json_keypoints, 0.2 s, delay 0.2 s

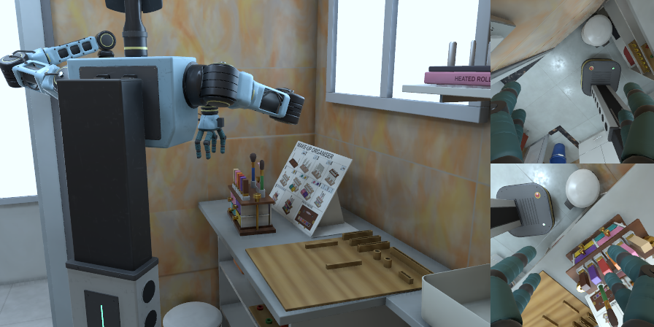R 388 -51 285, 2 0 -100, 99 -11 2, 80, tips 18 -48 131, 19 48 131, -19 48 131, -19 -48 131. L 353 336 450, 0 0 -100, 0 -100 0, 112, tips 19 66 131, 19 -66 131, -19 -66 131, -19 66 131. Base. Camera -952 -696 568, 91 35 -21, 36 -93 -1
{"right": {"points": [385.6, -51.7, 404.8, 338.6, -45.9, 283.8, 437.9, -56.4, 285.9], "thumb": [18.5, -48.2, 131.0], "index": [18.6, 47.9, 131.2], "middle": [-18.6, 48.2, 131.2], "ring": [-18.6, -47.6, 130.9]}, "left": {"points": [353.4, 336.5, 570.4, 353.1, 270.6, 450.4, 353.2, 402.3, 450.4], "thumb": [18.6, 66.1, 131.0], "index": [18.6, -66.1, 131.0], "middle": [-18.6, -66.1, 131.0], "ring": [-18.6, 66.1, 131.0]}, "base": [0.0, 0.0, 0.000]}

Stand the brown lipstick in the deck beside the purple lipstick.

{"done": true}
